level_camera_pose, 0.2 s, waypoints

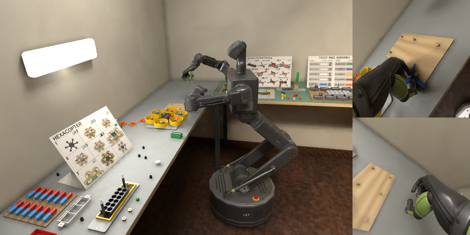R 53 581 2105, -1 100 0, -92 -1 40, 11, tips 17 29 106, 18 65 108, 6 44 74, -10 40 66, -21 39 59. L 61 768 1890, 0 100 -1, 73 0 -68, 8, tips 17 -31 106, 18 -64 108, 6 -43 74, -10 -41 66, -21 -39 60. Base. Camera 1590, -3 39 92, 100 8 0
R513645776499600500408499540011t500500500i500500500m500500500r500500500l500500500 L515692723500600499573500432008t500500500i500500500m500500500r500500500l500500500 B500500500

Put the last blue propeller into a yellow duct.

R513645776499600500408499540010i499500500m500500499 L515692723500600499573499432000t500495500i501505500
